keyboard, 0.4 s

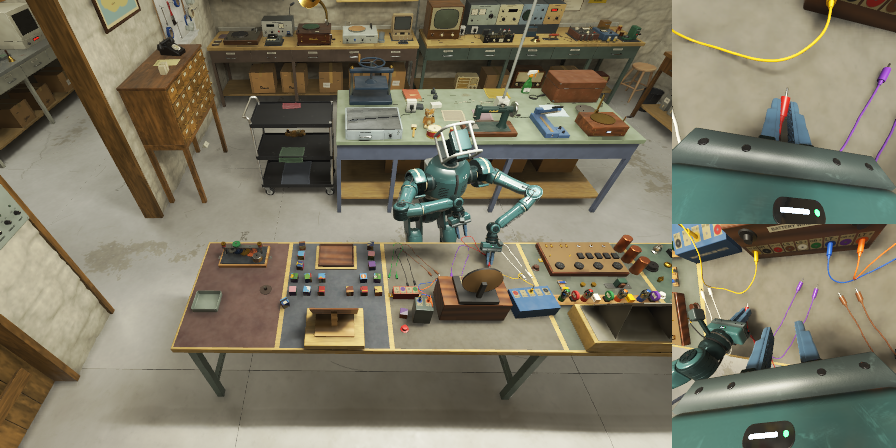R 676 1446 1351, 27 90 -35, -95 19 -24, 31. L 880 1659 1325, -5 82 -57, -100 0 9, 11. Base. Camera 2500, -1 71 71, 100 2 0

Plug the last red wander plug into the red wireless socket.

L> a4 r109 w2 k9 j1 x11
